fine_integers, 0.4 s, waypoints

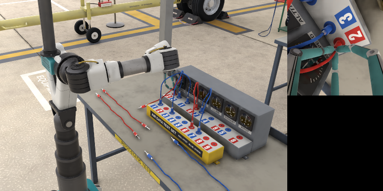R 704 -11 114, 34 -1 -94, -43 88 -17, 5, tips 0 -9 199, 9 6 199, -7 4 199. Base. Camera -408 -1311 1020, 49 72 -49, 83 -56 1
70359,-1077,11365,-6703,27231,-1366,486,0,-855,19905,862,566,19874,-674,358,19878,0,0,0

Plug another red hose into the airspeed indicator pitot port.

68287,-919,13137,-6331,26768,-1557,3125,0,-2349,19942,1872,1062,19928,-1950,1093,19917,5,7,1
